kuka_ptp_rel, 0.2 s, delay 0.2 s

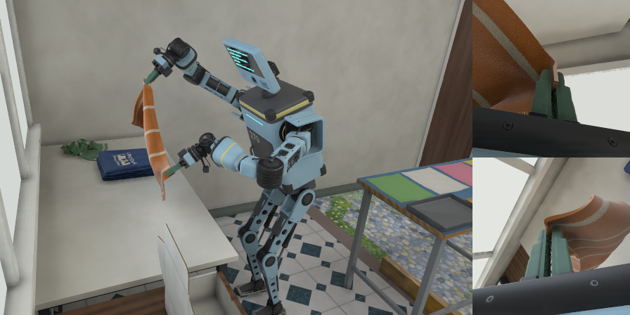R joints 138 26 -75 78 73 -92 -85, 614 -155 1371, 72 1 -69, -49 -70 -52, 4. L joints 100 41 -81 112 34 -71 48, 611 145 1061, 81 -11 -58, 33 90 29, 3. Torso joints 459. Base. Camera 997 1517 1769, -41 -82 -40, -90 43 6

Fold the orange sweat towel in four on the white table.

R: PTP_REL {A1 -1.56, A2 1.77, A3 0.99, A4 2.25, A5 1.32, A6 -0.67, A7 4.62}
R: GRIP(0.0)
L: PTP_REL {A1 2.87, A2 1.85, A3 -0.08, A4 -0.04, A5 6.17, A6 -1.19, A7 -8.40}
L: GRIP(0.0)
